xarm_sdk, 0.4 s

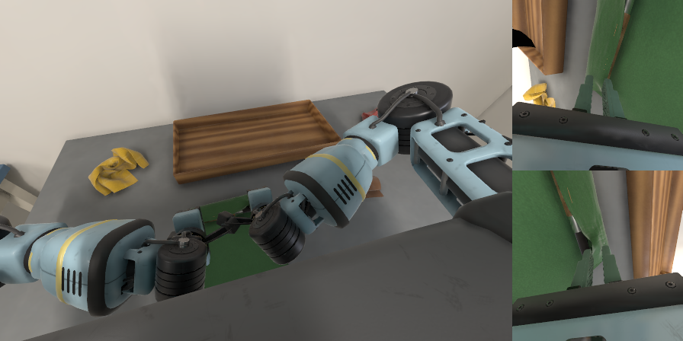R 407 -79 37, 69 0 -72, 72 0 69, 15. L 393 72 39, 70 0 -71, -71 -1 -70, 16. Base. Head -14 52. Camera 159 -19 500, 60 -15 -78, -25 -97 0
right.set_servo_cartesian([406.6, -79.5, 36.9, 136.2, 0.0, 90.3])
right.set_gripper_position(119)
left.set_servo_cartesian([392.6, 71.8, 38.8, -135.3, -0.3, -89.7])
left.set_gripper_position(121)
base.move(0.0, 0.0, 0.0)
head.move(-14.3, 51.6)

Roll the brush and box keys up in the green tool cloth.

right.set_servo_cartesian([404.6, -79.5, 37.5, 136.8, -0.1, 90.3])
right.set_gripper_position(120)
left.set_servo_cartesian([390.6, 71.8, 40.4, -136.1, -0.4, -90.0])
base.move(0.0, -0.1, 0.0)
